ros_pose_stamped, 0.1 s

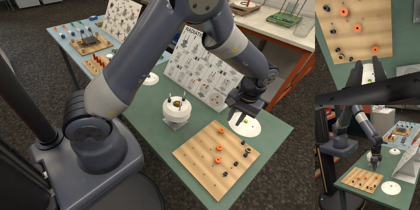R 513 -204 128, -1 1 -100, -13 99 1, 24. Base. Camera 11 -330 644, 45 52 -72, 77 -64 2
pose: {position: {x: 0.5132, y: -0.2037, z: 0.1277}, orientation: {x: 0.066, y: -0.998, z: -0.003, w: 0.005}}
gripper: {position: 0.0241}
base: {forward: 0.0000, left: 0.0000, turn_left: 0.000}

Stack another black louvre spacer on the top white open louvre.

pose: {position: {x: 0.5331, y: -0.2437, z: 0.0981}, orientation: {x: 0.105, y: -0.994, z: 0.001, w: 0.005}}
base: {forward: 0.0000, left: -0.0001, turn_left: 0.000}
